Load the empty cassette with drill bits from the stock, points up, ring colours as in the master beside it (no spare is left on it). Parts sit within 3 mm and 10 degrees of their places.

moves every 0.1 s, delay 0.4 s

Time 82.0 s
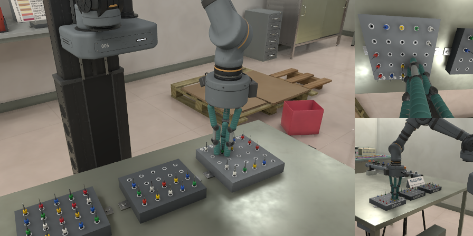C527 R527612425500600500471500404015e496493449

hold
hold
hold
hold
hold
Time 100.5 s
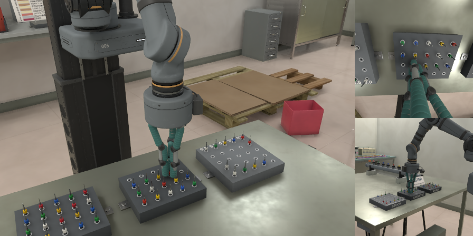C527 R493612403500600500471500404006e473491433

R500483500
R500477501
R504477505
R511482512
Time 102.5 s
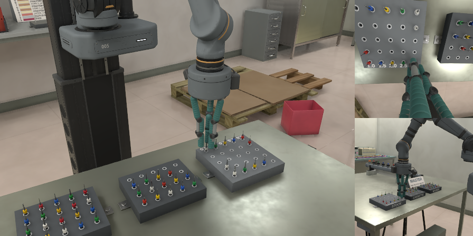C527 R517609428500600500471500404015e490486450

hold
R500500500500500500485
hold
hold
hold
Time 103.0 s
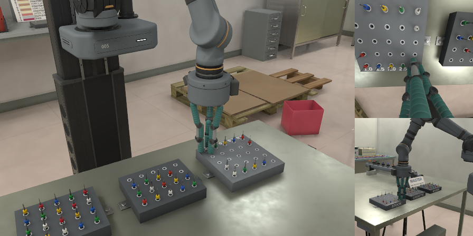C527 R517612428500600500471500404015e491488448

hold
hold
hold
hold
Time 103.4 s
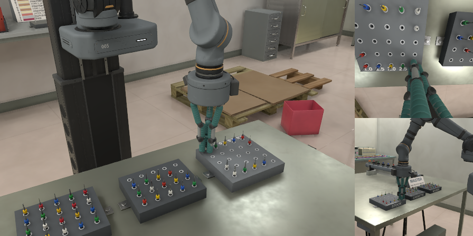C527 R517612428500600500471500404007e491488448

R500497500
R500491500
R500482500
R500475500
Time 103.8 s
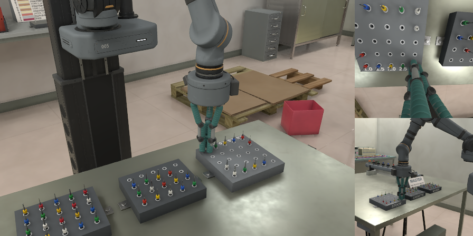C527 R517612428500600500471500404006e491488448

R496474496
R490478488
R483485478
R476491468
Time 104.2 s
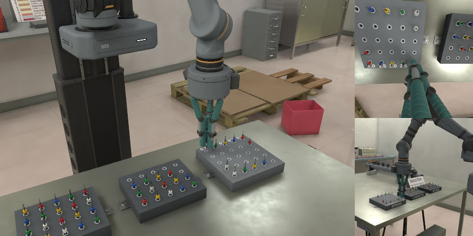C527 R517606428500600500471500404006e489485450

R473498464
R474505466
R479511473
R486514481
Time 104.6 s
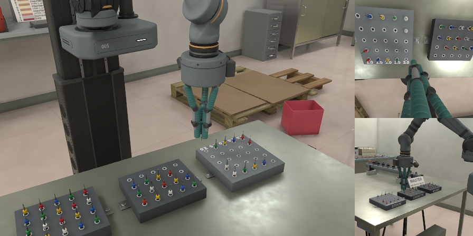C527 R513598423500600500471500404006e483480449

R493513489
R497507496
hold
hold
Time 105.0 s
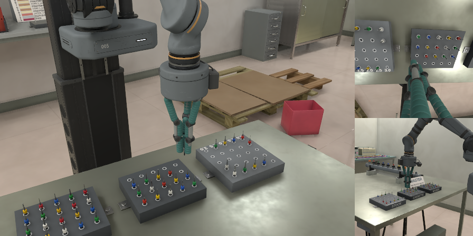C527 R501600408500600501471501404006e476483441

hold
R500510500
R500519500
R501520500
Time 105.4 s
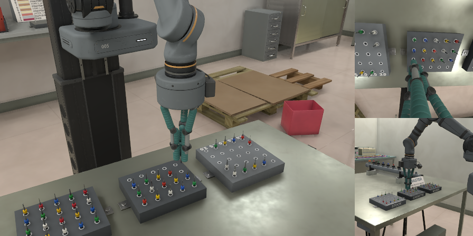C527 R500603407500600500471500404006e475486438

R501514499
R500508500
R500505500
hold
